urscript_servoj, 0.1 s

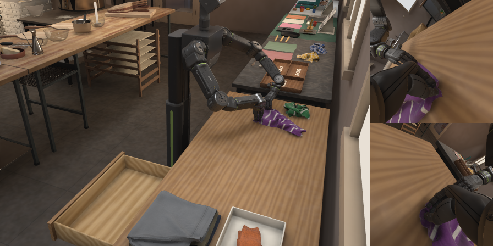R joints 40 24 -70 86 73 -55 -59, 425 15 833, 10 3 -99, -23 97 1, 8, tips 13 28 104, 17 51 105, 3 45 106, -10 45 102, -23 48 92. L joints 59 45 -93 74 120 -58 -110, 459 200 834, 10 -8 -99, 46 89 -3, 2, tips 12 -30 106, 18 -44 106, 4 -45 106, -11 -44 102, -24 -46 92. Torso joints 824. Base. Camera 747 -1844 1836, -35 80 -49, 91 41 1
servoj([0.6939, 0.4166, -1.2183, 1.4991, 1.2775, -0.9639, -1.0312]) # right
rq_move(230) # right
set_thumb([0.013, 0.028, 0.104]) # right
set_index([0.017, 0.051, 0.105]) # right
set_middle([0.003, 0.045, 0.106]) # right
set_ring([-0.010, 0.045, 0.102]) # right
set_little([-0.023, 0.048, 0.092]) # right
servoj([1.0254, 0.7892, -1.6177, 1.2868, 2.0921, -1.0171, -1.9276]) # left
rq_move(249) # left
set_thumb([0.012, -0.030, 0.106]) # left
set_index([0.018, -0.044, 0.106]) # left
set_middle([0.004, -0.045, 0.106]) # left
set_ring([-0.011, -0.044, 0.102]) # left
set_little([-0.024, -0.046, 0.092]) # left
set_torso([0.824])
set_base([0.000, 0.000, 0.0000])

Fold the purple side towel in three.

servoj([0.6938, 0.4143, -1.2205, 1.4914, 1.2746, -0.9634, -1.0342]) # right
rq_move(255) # right
set_thumb([0.013, 0.033, 0.104]) # right
set_index([0.017, 0.046, 0.105]) # right
set_middle([0.003, 0.039, 0.106]) # right
set_ring([-0.010, 0.039, 0.102]) # right
set_little([-0.023, 0.042, 0.092]) # right
servoj([1.0224, 0.7828, -1.6185, 1.2776, 2.0909, -1.0172, -1.9309]) # left
rq_move(254) # left
set_thumb([0.012, -0.036, 0.105]) # left
set_index([0.018, -0.041, 0.105]) # left
set_middle([0.004, -0.040, 0.105]) # left
set_ring([-0.011, -0.039, 0.102]) # left
set_little([-0.023, -0.041, 0.092]) # left
